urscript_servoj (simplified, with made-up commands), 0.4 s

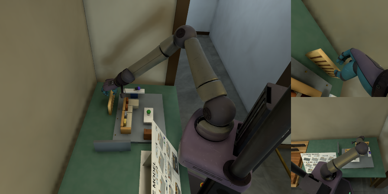R joints 43 65 41 90 53 -14 -130, 671 -127 106, 22 -35 -91, 87 49 2, 25, tips 15 27 124, 23 67 126, 6 67 125, -10 40 66, -21 39 59. Torso joints 794. Base. Camera 112 560 889, 31 -67 -68, -89 -45 4
servoj([0.7481, 1.1352, 0.7209, 1.5668, 0.9309, -0.2507, -2.2684])
rq_move(188)
set_thumb([0.015, 0.027, 0.124])
set_index([0.023, 0.067, 0.126])
set_middle([0.006, 0.067, 0.125])
set_ring([-0.010, 0.040, 0.066])
set_little([-0.021, 0.039, 0.059])
set_torso([0.794])
set_base([0.000, 0.000, 0.0000])

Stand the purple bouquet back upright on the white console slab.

servoj([0.6734, 0.9824, 0.6026, 1.5875, 1.1256, -0.1491, -2.3181])
set_middle([0.007, 0.067, 0.125])
